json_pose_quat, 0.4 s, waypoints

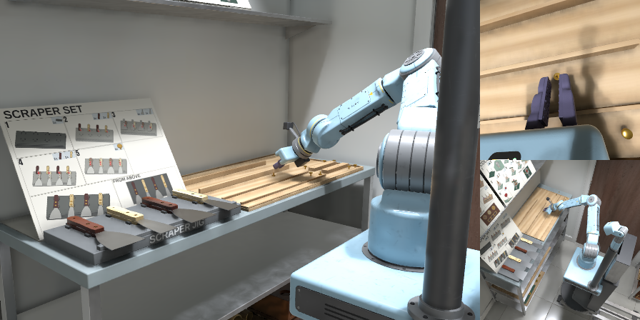R 610 -354 47, 79 1 -62, 0 -100 -1, 13. Base. Camera -248 843 363, 64 -74 -20, -76 -65 0
{"arm": {"position": [0.610, -0.354, 0.047], "rotation": [0.006, -0.899, 0.002, -0.438], "gripper": 0.013}, "base": [0.000, 0.000, 0.000]}

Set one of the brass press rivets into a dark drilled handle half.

{"arm": {"position": [0.622, -0.348, 0.027]}}
